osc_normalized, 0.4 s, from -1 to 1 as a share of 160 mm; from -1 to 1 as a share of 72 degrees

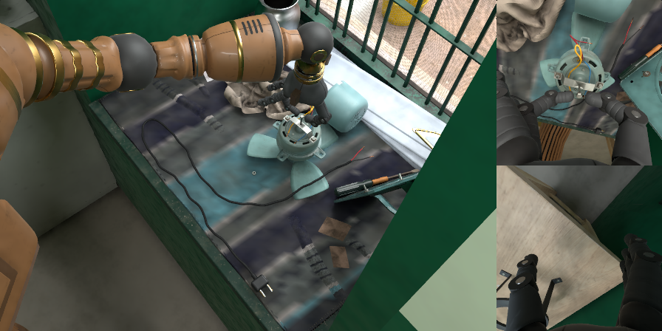R 579 -237 276, 0 0 -100, 0 100 0, 126, tips 0 -75 145, 23 74 147, 0 74 147, -23 74 147. L 486 618 168, 0 0 -100, 87 -49 0, 14, tips 0 17 129, 23 -102 129, 0 -15 130, -23 -98 133. Camera 445 -69 1093, -6 51 -86, 99 11 0

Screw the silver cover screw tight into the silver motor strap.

[0.000, 0.000, 0.000, 0.000, 0.000, 0.000, -1.00, 0.000, 0.000, 0.000, 0.000, 0.000, 0.000, 0.000, 0.000, 0.000, 0.000, 0.000, 0.000, 0.000, -0.001, -0.002, 0.000, 0.000, 0.009, 0.94, 0.000, -0.030, 0.000, 0.000, 0.000, 0.000, 0.000, 0.029, 0.001, 0.000, 0.000, 0.000]
